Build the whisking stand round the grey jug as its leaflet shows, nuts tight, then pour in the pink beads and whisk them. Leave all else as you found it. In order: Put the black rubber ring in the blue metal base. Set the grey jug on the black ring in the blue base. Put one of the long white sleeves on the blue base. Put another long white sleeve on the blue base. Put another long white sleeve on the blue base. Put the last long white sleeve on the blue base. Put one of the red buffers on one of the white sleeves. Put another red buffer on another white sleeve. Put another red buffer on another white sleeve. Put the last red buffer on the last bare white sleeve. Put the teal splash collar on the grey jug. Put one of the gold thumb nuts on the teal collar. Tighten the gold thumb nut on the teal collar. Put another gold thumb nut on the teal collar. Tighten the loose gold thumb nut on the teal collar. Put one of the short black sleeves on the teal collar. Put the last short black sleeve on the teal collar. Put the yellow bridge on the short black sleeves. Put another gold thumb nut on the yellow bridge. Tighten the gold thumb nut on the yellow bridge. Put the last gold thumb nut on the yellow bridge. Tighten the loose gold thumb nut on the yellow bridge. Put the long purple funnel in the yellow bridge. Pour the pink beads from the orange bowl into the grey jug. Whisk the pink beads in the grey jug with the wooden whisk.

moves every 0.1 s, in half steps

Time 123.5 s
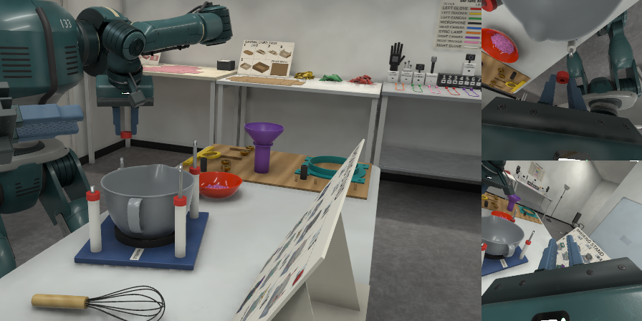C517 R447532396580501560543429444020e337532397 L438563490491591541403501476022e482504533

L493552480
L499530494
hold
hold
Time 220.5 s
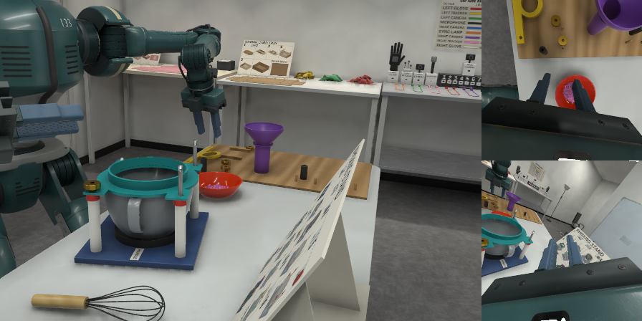C517 R447532396580501560543429444020e337532397 L483577553517595528585500447042e471517614

L544576595508502496500
L537576577505502496500
L527566555
L516550532502500497500
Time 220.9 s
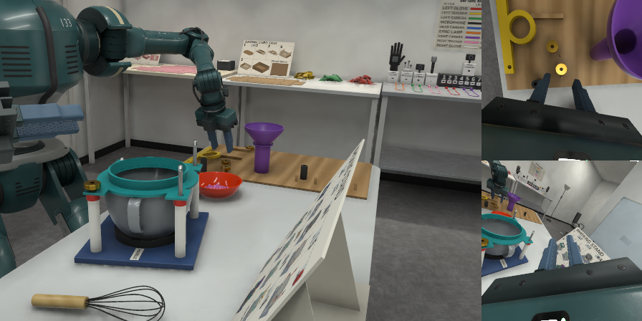C517 R447532396580501560543429444020e337532397 L491592570519593531584501446042e462519623

L508526513
hold
L500502500
hold
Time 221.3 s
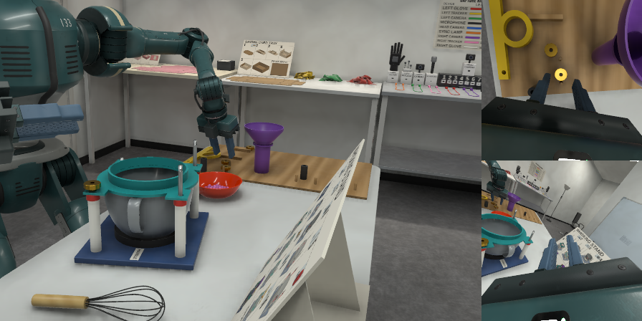C517 R447532396580501560543429444020e337532397 L492596572520593532584500446042e462519623

L500502500
L502510501
L502522504
L504536508499500502500
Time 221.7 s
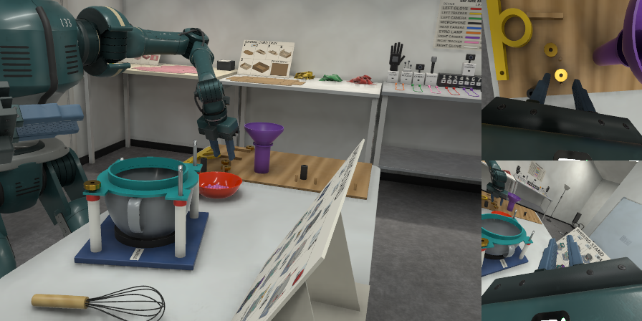C517 R447532396580501560543429444020e337532397 L492598572520593532584500446042e462519623

L506542512
L506538512
L507528508
L502516504
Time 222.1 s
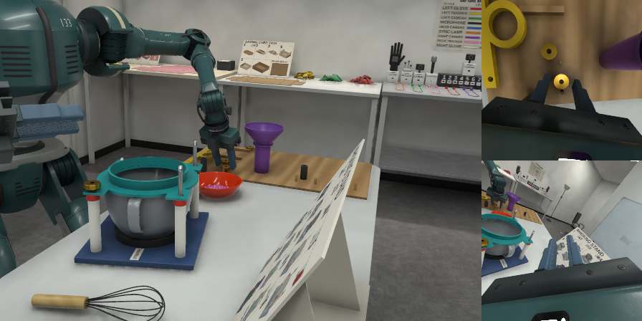C517 R447532396580501560543429444020e337532397 L494606574520593532584500446042e463520622

hold
L500500500
hold
L500500500500500500460
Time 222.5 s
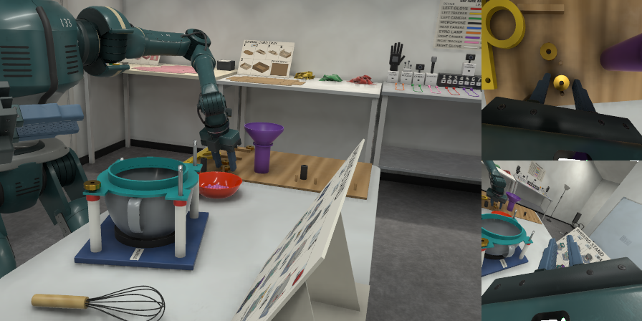C517 R447532396580501560543429444020e337532397 L494606574520593531584500446042e464520622

L500500500500500500460
L500500500500500500461
hold
hold
hold
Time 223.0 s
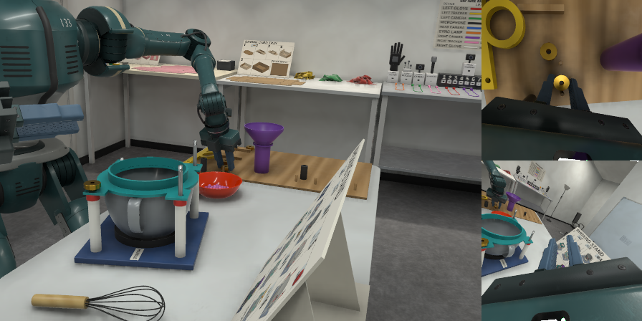C517 R447532396580501560543429444020e337532397 L494606574520593531584500446028e464520622

L500478500
L498454499500498500500
L493420492500484500500
L486398482500466500500
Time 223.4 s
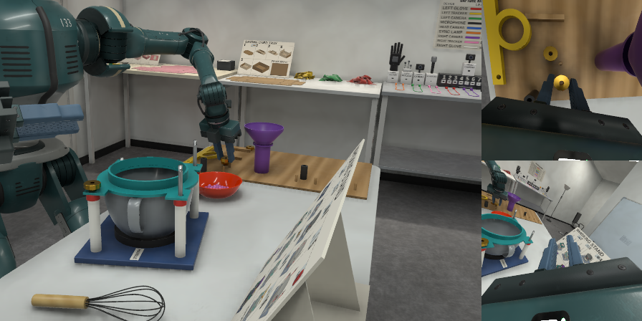C517 R447532396580501560543429444020e337532397 L493597574518593532587500450028e461519624

L469392457500448500500
L452400434502432501500
Re500502500 L442418417502424501500e569488434
L438434409502422501500
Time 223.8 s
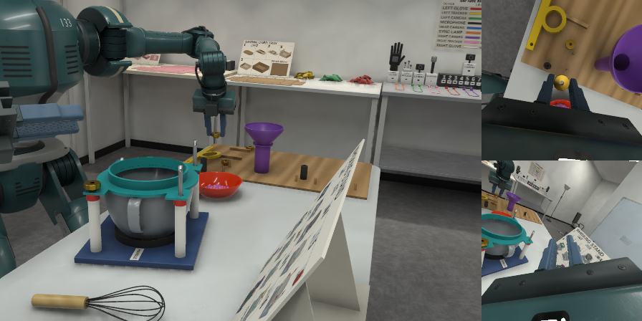C517 R447532396580501560543429444020e337532397 L486578564505593536599500486028e469518616

L436448408503422500500
L436460405502420501500
L438468406500422500500
L437472403500420500500
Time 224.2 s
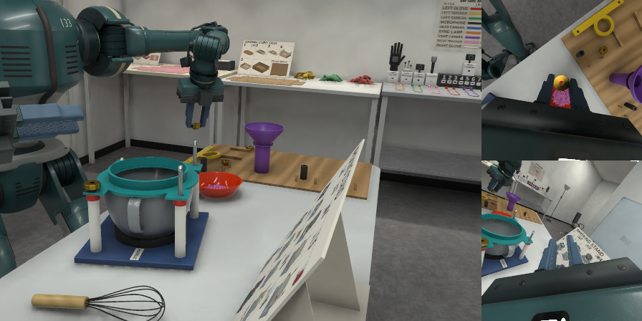C517 R447532396580501560543429444020e337532397 L471567542483593533588499547028e480515600

L437476401499420502500e529482437
L436478398499420502500
L436482395500420500500
L434486391500420500500
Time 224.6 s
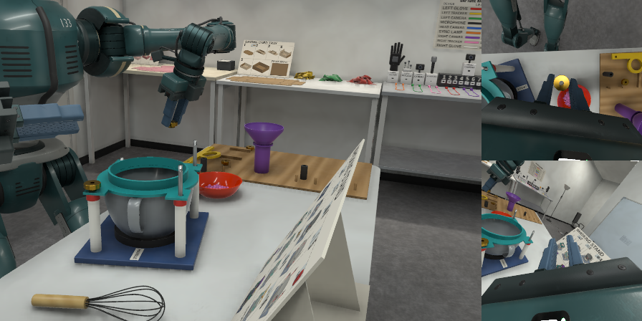C517 R447532396580501560543429444020e337532397 L457563522468593518548499587028e486511587

L432490384499420502500
L431496379499422502500e515482416
L432506380499430502500
L438516389499440502500
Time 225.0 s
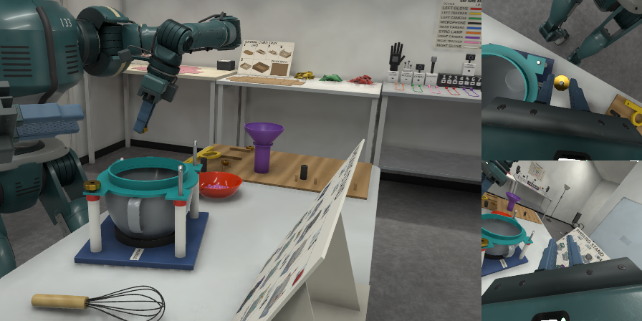C517 R447532396580501560543429444020e337532397 L443562498464593500497499600028e489508569

L454528421499460502500
L475534456499482502500
L489524482
L498510493498498499500
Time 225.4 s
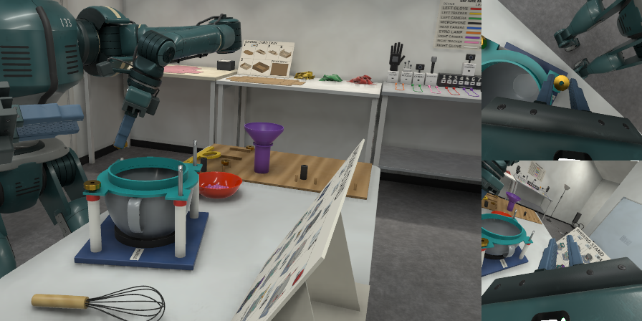C517 R447532396580501560543429444020e337532397 L436567487463593493479499598028e489510559

L500500497498498499500
hold
L500500500
L500506500
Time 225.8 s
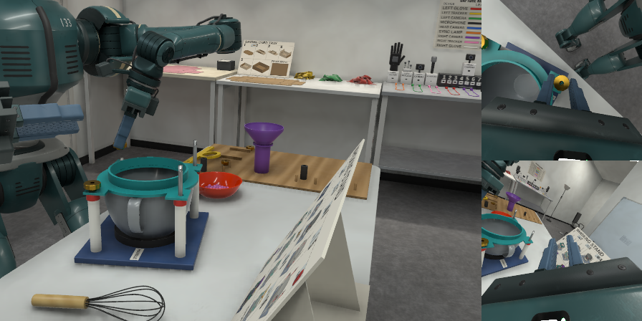C517 R447532396580501560543429444020e337532397 L436567486464593492478500598028e489510559

L500510500
L502512501
L502512501
L503510500
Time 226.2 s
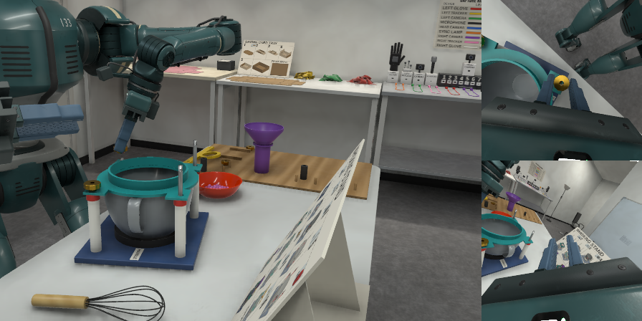C517 R447532396580501560543429444020e337532397 L436570487464593492478500598028e489511559

L501510498
L501510498
L500510500
L500510500
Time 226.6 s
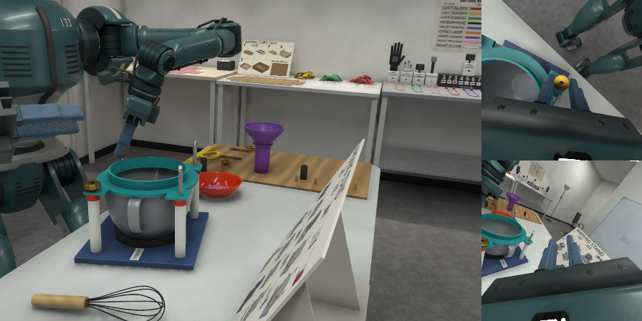C517 R447532396580501560543429444020e337532397 L436572486464593492479500598028e489512559

L500510500
L500510500
L500512500
L500500500
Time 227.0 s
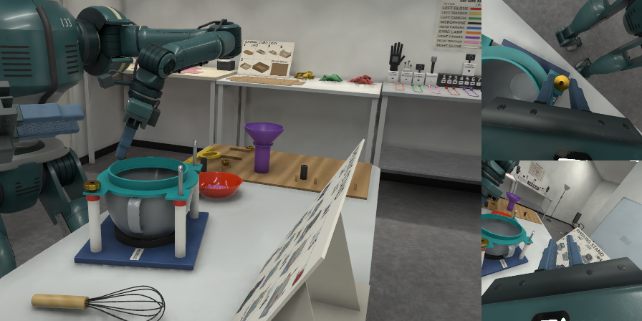C517 R447532396580501560543429444020e337532397 L436573487464593492478500598028e489513559

hold
hold
hold
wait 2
L498500499500512500500
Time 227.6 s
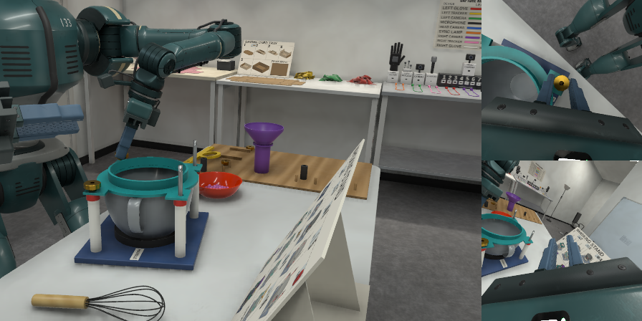C517 R447532396580501560543429444020e337532397 L436573487464593492479500598028e489513559

L498500499500526500500
L497500500500532500500
L497500500500532500500
L499500502502532501500
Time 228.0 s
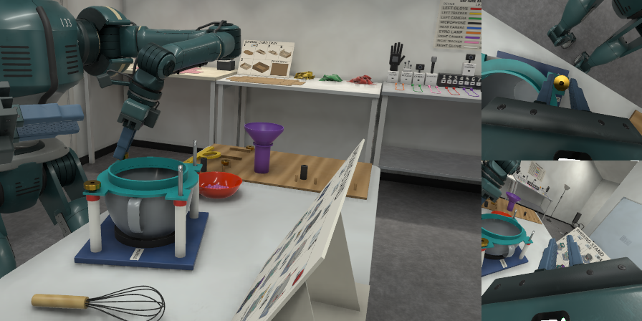C517 R447532396580501560543429444020e337532397 L436573487463593501502500600028e489513555

L499500502502530501500
L498500499500520500500
hold
L498500499
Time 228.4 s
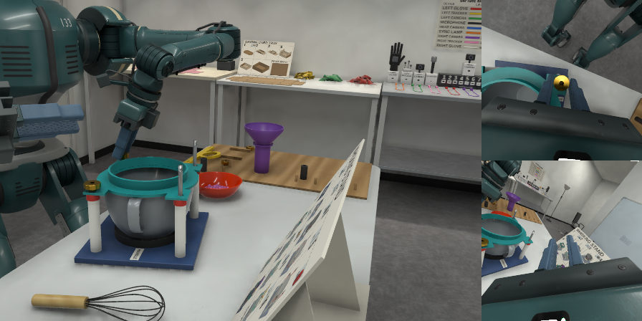C517 R447532396580501560543429444020e337532397 L436573487463593505514500599028e489514552

hold
L498500499502498501514
L498500499502498501511
L500500500500500500500
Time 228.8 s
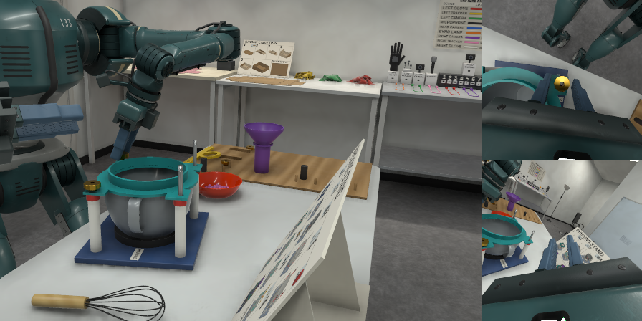C517 R447532396580501560543429444020e337532397 L436573487463593505513499599039e489514552

hold
L500500500498500499500
L503502500498500489500
L503504500498500476500
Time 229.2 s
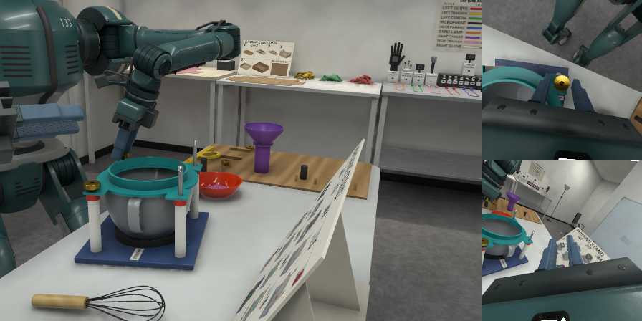C517 R447532396580501560543429444020e337532397 L437573487468595504513500599039e489513552

L503504500496500465500
L504502498495500459500
L506502499496500462500
L504502501498494469500
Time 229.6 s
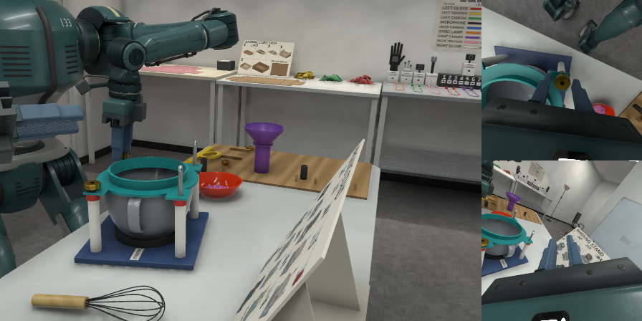C517 R447532396580501560543429444020e337532397 L437574487495600501513500599039e487506546

L502502501502462481500
L500500500500428493500
L500500500500410500500e497486500
L500500500500410500500
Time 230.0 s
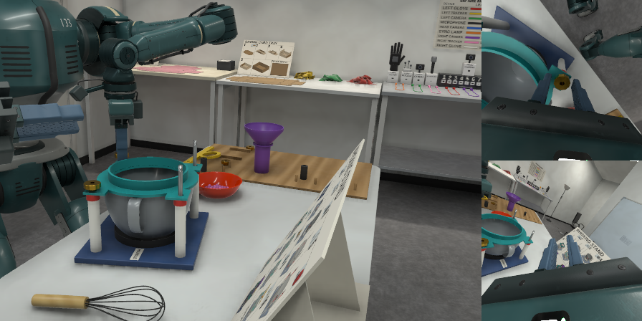C517 R447532396580501560543429444020e337532397 L437574487500600501463499593039e486503543

L500500500501434498500
L497500500500460500500e490472493
L496500499502476501500e472416487
L490500500500480503500e434356471
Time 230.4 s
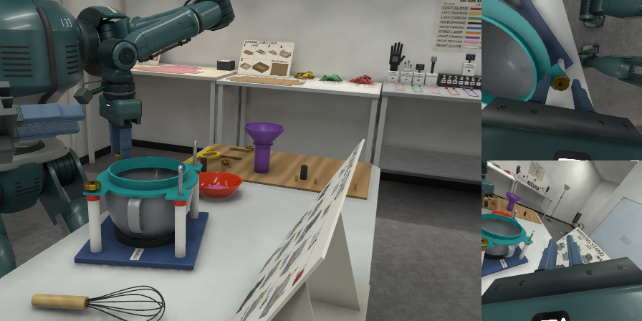C517 R447532396580501560543429444020e337532397 L437575487500600501437499578039e483494541

L498498499500476500500e406340465
L506496499498474499500e414382471
L504498498500474500500e434426478
L500500500502478501500e444450481
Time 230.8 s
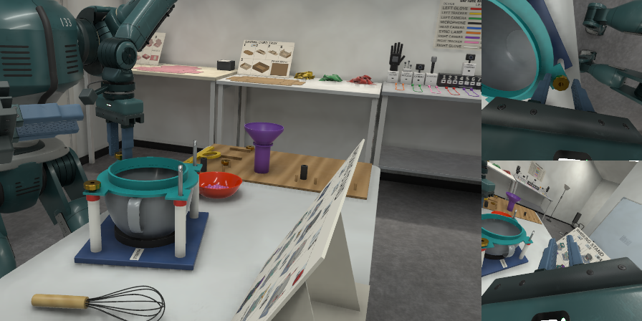C517 R447532396580501560543429444020e337532397 L437574487500600501424499565039e466469535

L501500498500488500500
hold
hold
L500500500500500500500
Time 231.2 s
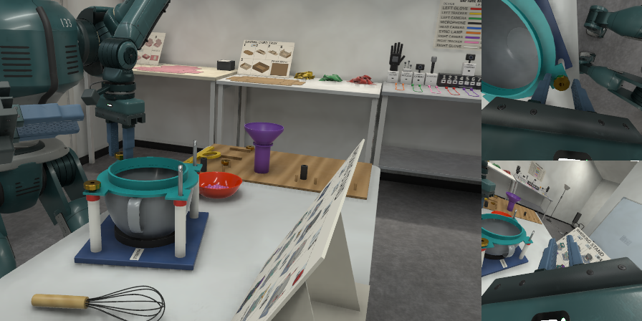C517 R447532396580501560543429444020e337532397 L438574487500600501422499563039e462466534

L500498500500512500460
L499500502500554500500
L499500502500598500500
L499502502499618502500
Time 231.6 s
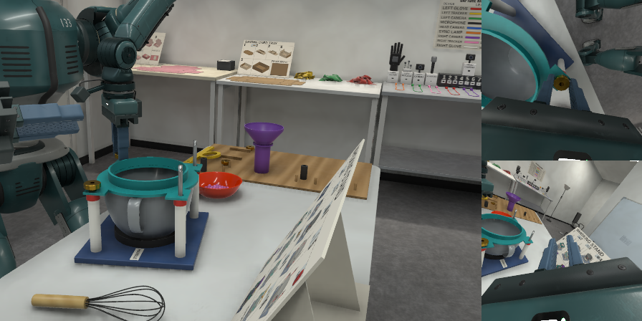C517 R447532396580501560543429444020e337532397 L437574487500600501459499591029e465468535

L500502500499624502500
L500502500499624502500
L500502500499624502500e526530509
L500502500499624502500
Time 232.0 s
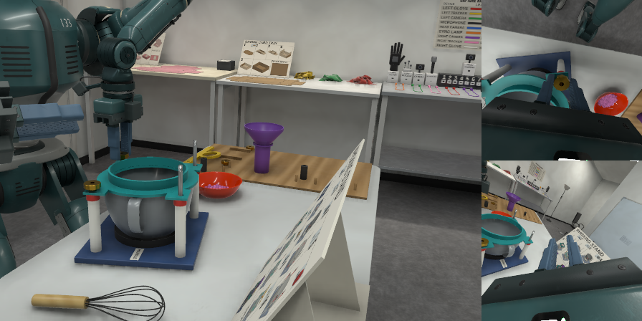C517 R447532396580501560543429444020e337532397 L437574487501600501546499589029e472476538

L501502498499622502500
L501502498499622502500
L501502498499622502500e518526506
L501502498499624502500
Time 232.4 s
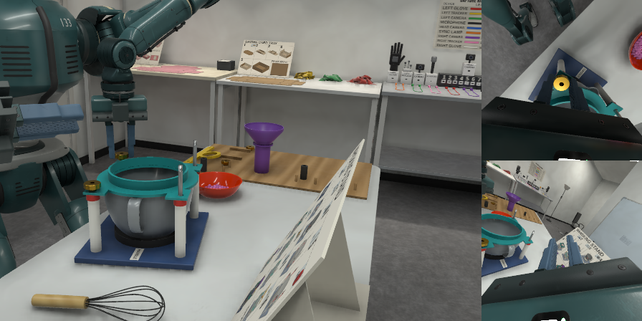C517 R447532396580501560543429444020e337532397 L438574487501600501598498519029e476481539

L501502498500624503500
L501502498500624503500e516524509
L500502497500622503500
L500502497500622503500
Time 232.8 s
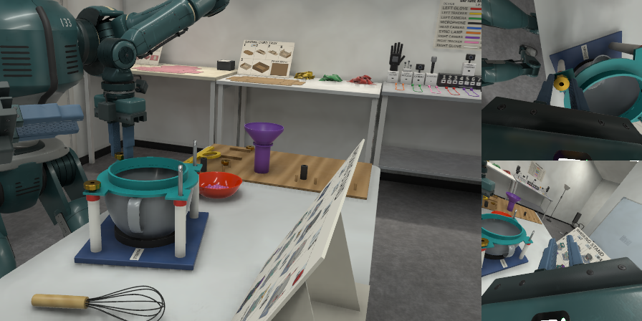C517 R447532396580501560543429444020e337532397 L438574487502600501576499436029e479486540

L500502497500622503500e511522506
L498502499500624503500
L498502499502626504500
L498502499502624504500e509516504
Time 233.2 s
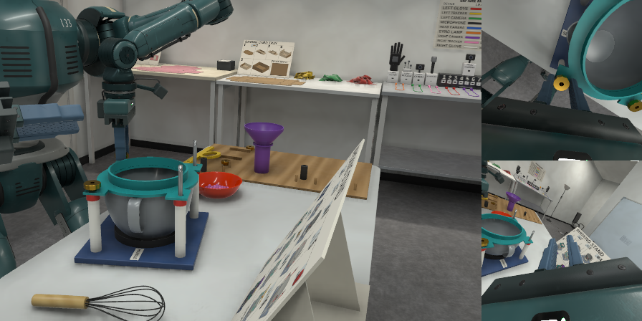C517 R447532396580501560543429444020e337532397 L438574487501600500497500400029e482491542

L498502499500624503500
L498502499502622501500
L500502500502624501500
L499502502502624501500e504514501
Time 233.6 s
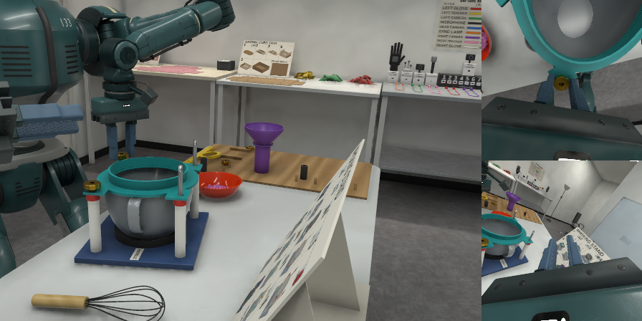C517 R447532396580501560543429444020e337532397 L438574486500600500420500440029e483495542

L499502502502624501500
L499502502502622501500e504510501
L500502503502612501500
L502502501502570501500
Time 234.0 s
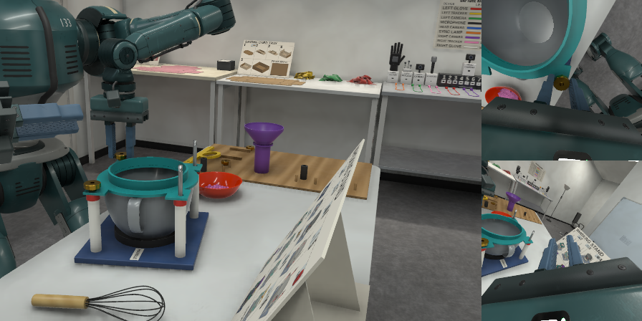C517 R447532396580501560543429444020e337532397 L437574486500600500402500517029e484497542

hold
hold
L500500500500500500500
hold
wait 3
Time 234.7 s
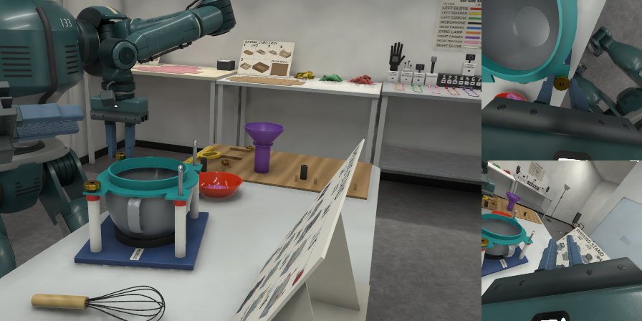C517 R447532396580501560543429444020e337532397 L437574486500600500403500522029e484497542

L502500501500452500514
L503502502500404500511
L503502502501384498500e497488500
L502500501501384498500
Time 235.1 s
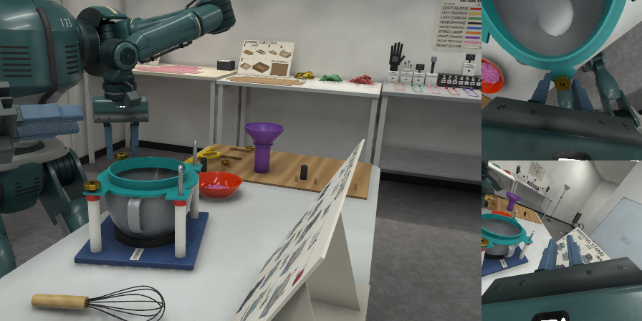C517 R447532396580501560543429444020e337532397 L438575487501600501409501459040e484496542

L502500501500384500500e494484498
L502500501500384500500
L500500500500384500500
L500500500500384500500e492484497
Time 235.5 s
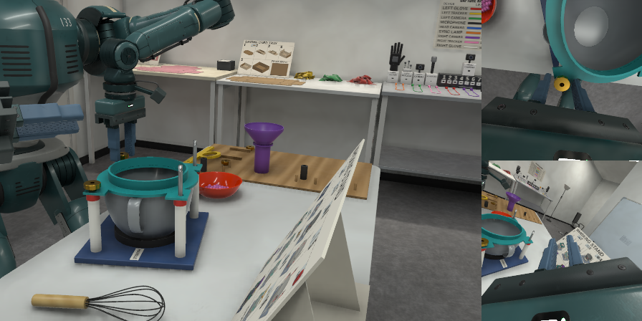C517 R447532396580501560543429444020e337532397 L438575487500600501470501405040e483494542

L499500502501382498500
L499500502501382498500
L498500499500384500500e492484497
L500500500500384500500
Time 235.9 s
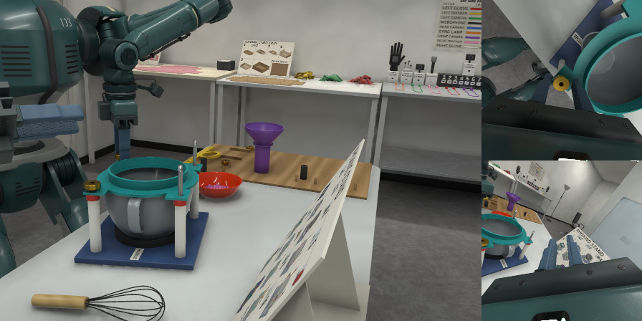C517 R447532396580501560543429444020e337532397 L438575487500600501552501415040e481490541

L500500500501384498500
L500500500501384498500e491480496
L500500500501384498500
L500500500498384499500
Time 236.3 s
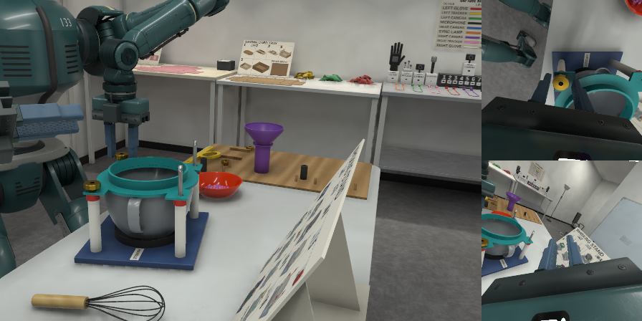C517 R447532396580501560543429444020e337532397 L438575487500600501596500473040e479486540

L500500500498384499500e485476496
L500500500501384498500
L498500499501384498500
L498500499501384498500
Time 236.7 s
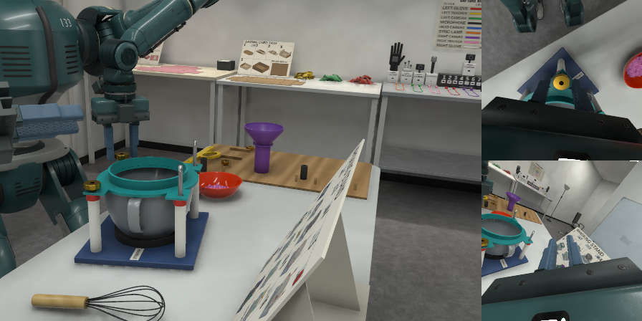C517 R447532396580501560543429444020e337532397 L438575487500600501578499562040e476481539

L499500502500384500500e480472493
L500498500500384500500
L500498500501382498500
L500500500501384498500
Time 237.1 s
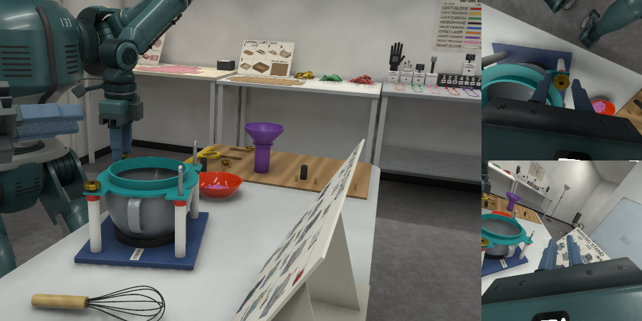C517 R447532396580501560543429444020e337532397 L438575487500600501505499600040e472475538

L500500500501384498500
L499500502500392500500e468468489
L500500500500430500500
L500500500500474500500
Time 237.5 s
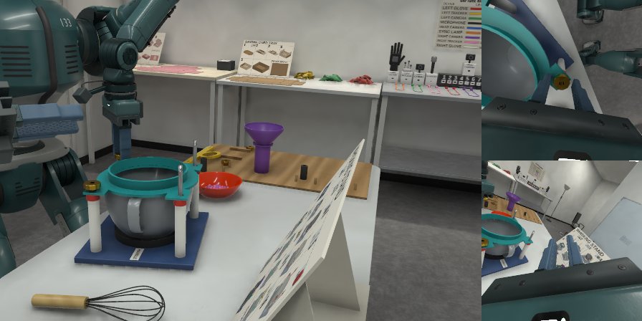C517 R447532396580501560543429444020e337532397 L438575487500600501446499584040e467469536

hold
hold
L500500500500550500460
L501500498500598500500
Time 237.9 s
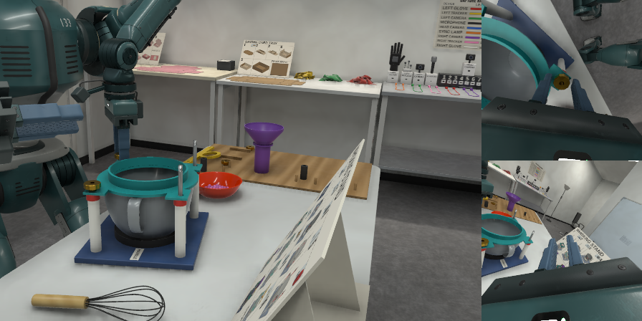C517 R447532396580501560543429444020e337532397 L438575487500600501466499594033e468470536

L502500497500618500500
L502500497500618500500
L501500496499620502500
L501500496499620502500
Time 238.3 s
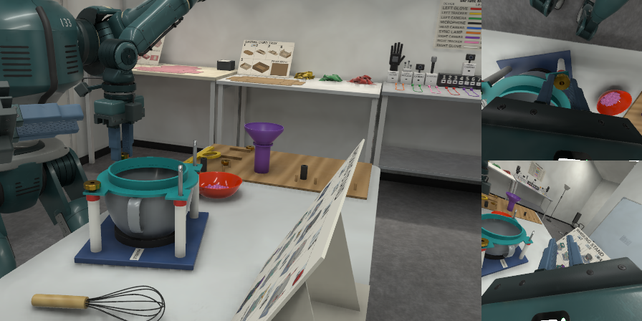C517 R447532396580501560543429444020e337532397 L438575487500600501540499592028e474478538

L501500496499620502500e516526505
L501500496499620502500
L501500496499620502500
L499500494499620502500e513524502
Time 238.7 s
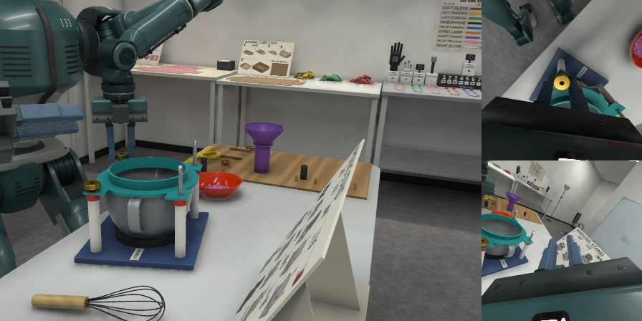C517 R447532396580501560543429444020e337532397 L438575487501600502598499518028e477483539

L498500496499620502500
L498500496499620502500
L498500496500620503500e512520504
L498502496500620503500
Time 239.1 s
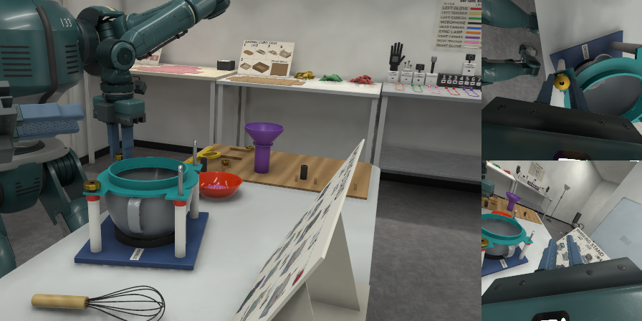C517 R447532396580501560543429444020e337532397 L437575487502600501577499436028e480488539

L498502496500620503500
L498502499499620504500e508518506
L498502499502620504500
L498502499500620503500
